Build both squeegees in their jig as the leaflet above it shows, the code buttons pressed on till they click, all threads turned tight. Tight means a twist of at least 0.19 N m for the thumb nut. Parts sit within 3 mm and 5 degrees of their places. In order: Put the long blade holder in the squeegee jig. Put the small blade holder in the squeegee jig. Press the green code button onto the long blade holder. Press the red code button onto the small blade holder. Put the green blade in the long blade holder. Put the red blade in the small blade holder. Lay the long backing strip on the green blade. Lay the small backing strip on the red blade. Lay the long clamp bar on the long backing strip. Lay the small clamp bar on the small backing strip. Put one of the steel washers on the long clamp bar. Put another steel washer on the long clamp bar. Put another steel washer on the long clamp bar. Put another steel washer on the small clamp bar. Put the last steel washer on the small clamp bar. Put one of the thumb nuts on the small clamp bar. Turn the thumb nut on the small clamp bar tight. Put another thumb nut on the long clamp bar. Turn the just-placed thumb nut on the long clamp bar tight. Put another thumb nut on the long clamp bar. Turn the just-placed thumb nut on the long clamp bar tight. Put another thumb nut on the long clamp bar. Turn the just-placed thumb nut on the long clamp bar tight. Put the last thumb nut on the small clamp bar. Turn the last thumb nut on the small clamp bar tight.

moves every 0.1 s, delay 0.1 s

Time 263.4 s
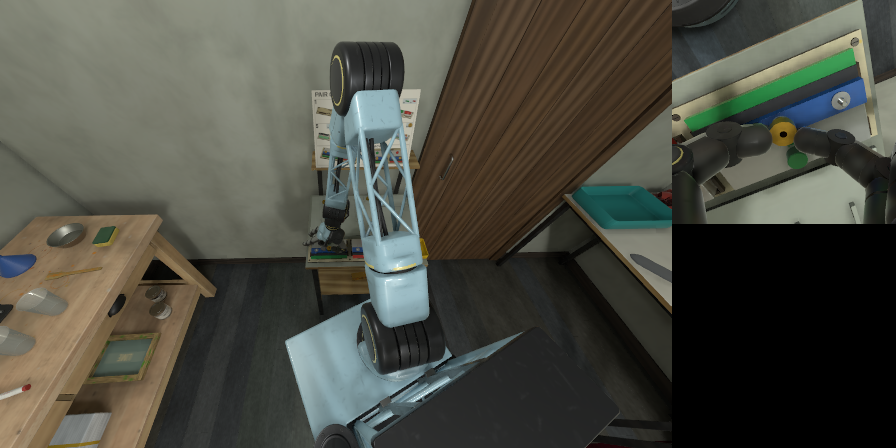C551 R497722393490599505413488547017t500478658i530609669m500518661r470611668e518541369

R500500500500550500500i500501499m500488494r500497502
R500500500500550500500i500502499r500496502
R500500499500550500500i500502498
R500500499500547499500
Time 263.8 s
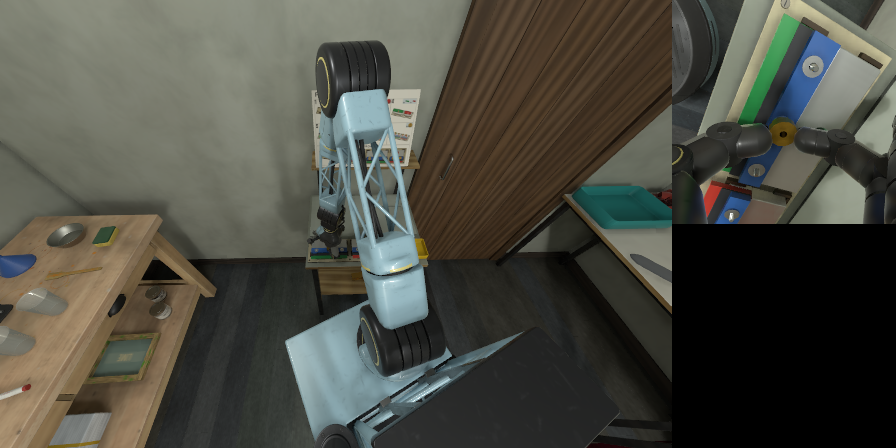C551 R497722393496599511466488593017t500478658i530606671m500518661r470604672e512540367

R500500499500540499500i500502499r500496502
R499500500500534500500r500495502
R500500500500531500500
R500500500500529500500i500503498r500496502e452506479
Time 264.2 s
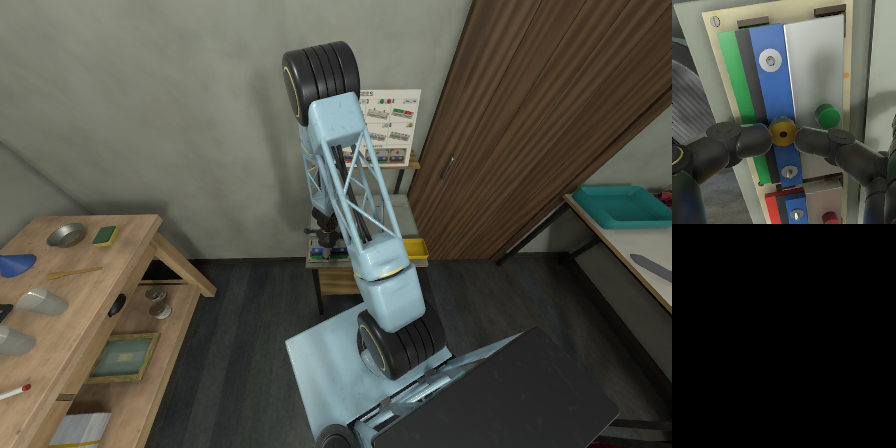C551 R497722393502599511523489597017t500478658i530606672m500518661r470599674e498540362

R499500499500529499500t500507497r500496502e455508479
R500500499500529499500
R501500499500531499500
R499500499500532499500m500489495
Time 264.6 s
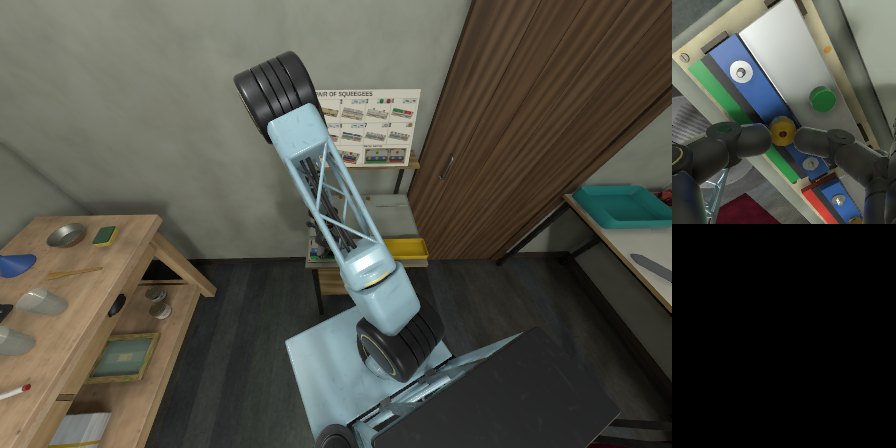C551 R497722393506599509560489579017t500478658i530606672m500518661r470595676e480543354

R499500499500532499500
R500500500500534500500t500506497m500490495
R500500500500536500500
R500500500500538499500
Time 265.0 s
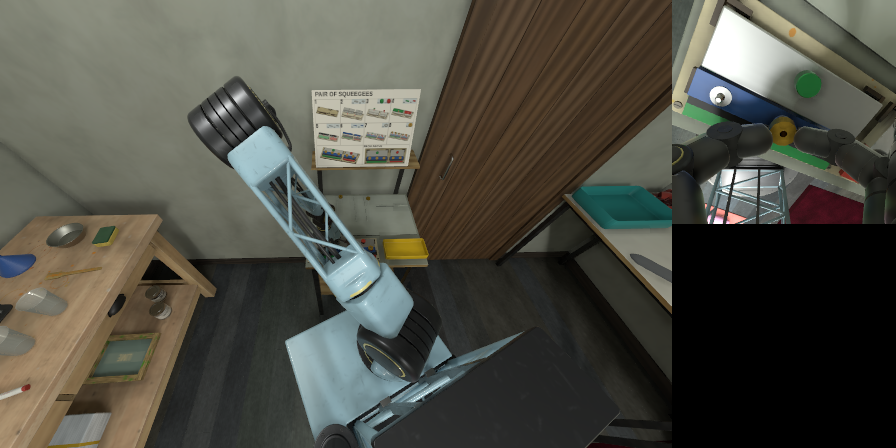C551 R497722393510599505590489542016t500478658i530606672m500518661r470595677e463550345

R499500500500539499500
R499500500500540499500m500491495e472523487
R500500500500541500500t500505497
R500500500500543500500
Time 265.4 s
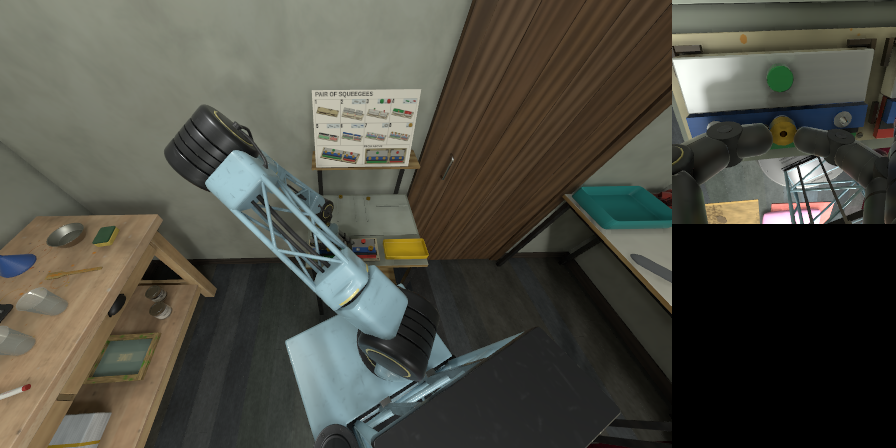C551 R497722393511599498599489487016t500478658i530606672m500518661r470595677e451559339

R500500500500538500500e485517496
R500500500500523499500
hold
hold
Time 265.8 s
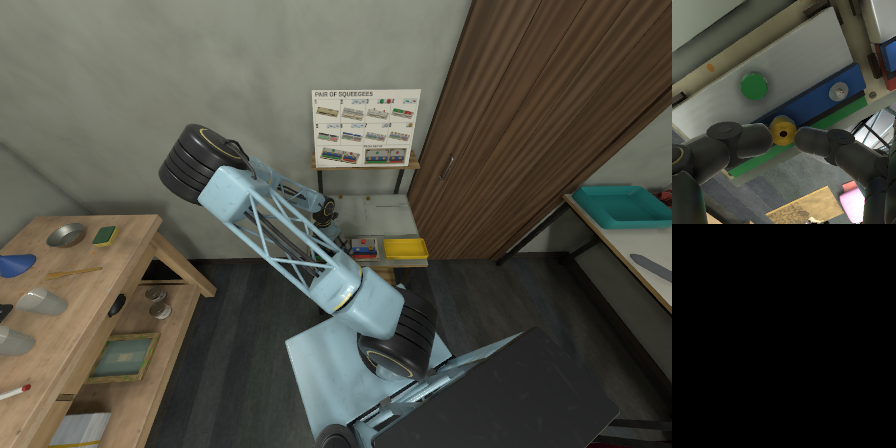C551 R497722393510599494584489447016t500478658i530606672m500518661r470595677e445566337

hold
Rt500502499i500501499m500496498
Rt500499500i500501500m500501500
Ri500501500
Rt500499500
